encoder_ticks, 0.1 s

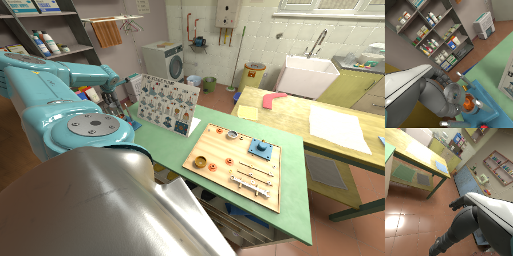R joints 94 102 -82 129 -110 69 -135, 371 -450 1142, 0 0 -100, 97 -24 0, 96, tips 15 -12 123, 21 106 124, 4 106 125. L joints 70 112 -96 72 67 -59 89, 106 832 1034, 0 0 -100, 40 -92 0, 53, tips 15 -12 124, 24 -80 126, 6 -81 125. Torso joints 399. Base. Head 53 45. Camera 90 65 1459, 43 57 -70, 80 -60 0
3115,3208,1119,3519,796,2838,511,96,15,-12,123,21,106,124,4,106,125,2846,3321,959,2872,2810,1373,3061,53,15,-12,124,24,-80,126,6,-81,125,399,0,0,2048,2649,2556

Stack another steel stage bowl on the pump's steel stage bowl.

3115,3208,1119,3518,796,2838,511,96,15,-12,123,21,106,124,4,106,125,2844,3304,922,2859,2812,1404,3082,39,16,-26,123,24,-73,124,6,-74,124,399,0,0,2048,2649,2556
